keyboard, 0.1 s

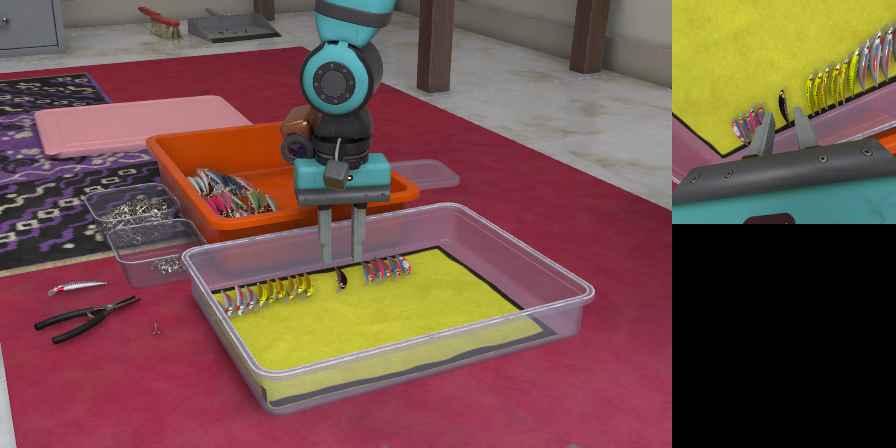R 8 429 901, 0 100 0, -99 0 -15, 27. Camera 478, 0 40 92, 100 0 0

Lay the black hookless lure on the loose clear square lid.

> f2 e1
